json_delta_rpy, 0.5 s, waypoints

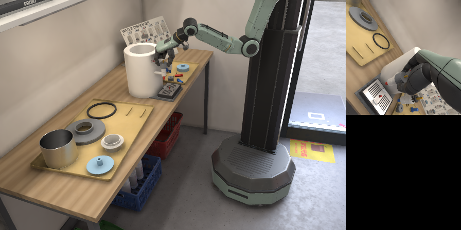R 390 -464 1013, -17 -21 -96, 43 -89 11, 18, tips 17 31 149, 21 83 151, 8 54 84, -13 50 75. Base. Camera 1676 371 1683, -71 -44 -55, -50 86 -4

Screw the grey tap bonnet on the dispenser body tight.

{"arm": {"position": {"x": 0.6, "y": 0.0, "z": 0.0}, "rotation": {"roll": -0.2, "pitch": -0.2, "yaw": 0.0}, "grip": 0.12, "thumb": {"thumb_x": -19.4, "thumb_y": 4.0, "thumb_z": 0.0}, "index": {"index_x": 20.0, "index_y": -5.3, "index_z": -0.8}, "middle": {"middle_x": 0.0, "middle_y": 0.0, "middle_z": -0.8}, "ring": {"ring_x": 0.0, "ring_y": -0.6, "ring_z": -0.3}}, "base": {"forward": -0.2, "left": 0.0, "turn_left": 0.0}}
